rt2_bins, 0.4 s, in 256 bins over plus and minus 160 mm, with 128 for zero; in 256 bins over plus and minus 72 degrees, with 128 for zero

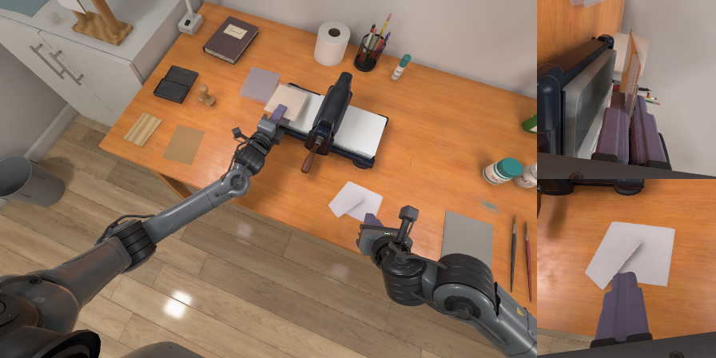R 431 -159 123, 62 17 -77, 26 -97 0, 0. L 679 169 80, 99 -8 -12, 12 -1 99, 6. Base. Head 22 69. Camera 212 21 754, 33 14 -93, 38 -93 0

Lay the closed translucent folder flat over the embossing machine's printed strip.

0 128 128 128 128 128 128 254 128 128 124 128 136 128 253 128 128 128 128 128
